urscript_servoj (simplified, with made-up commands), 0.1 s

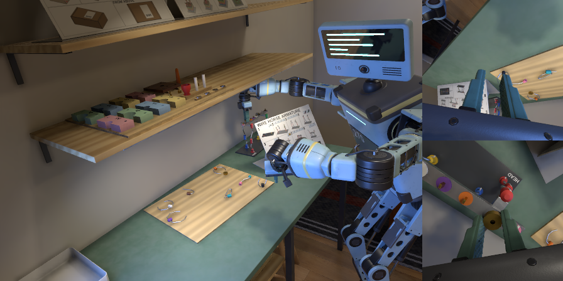R joints 114 63 -85 53 -93 96 162, 527 -616 221, -1 0 -100, -14 99 0, 24. L joints 120 43 -99 95 122 -67 125, 505 126 228, -12 -52 -84, 98 -18 -3, 22. Torso joints 442. Base. Camera 759 1226 916, 0 -92 -40, -99 5 -12
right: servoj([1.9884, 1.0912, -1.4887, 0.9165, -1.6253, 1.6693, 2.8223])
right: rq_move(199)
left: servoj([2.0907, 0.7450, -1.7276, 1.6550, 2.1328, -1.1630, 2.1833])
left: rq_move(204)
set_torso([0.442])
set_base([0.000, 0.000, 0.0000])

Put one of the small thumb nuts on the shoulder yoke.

right: servoj([1.9899, 1.0854, -1.4878, 0.9026, -1.6225, 1.6760, 2.8192])
right: rq_move(252)
set_base([0.000, 0.000, -0.0001])
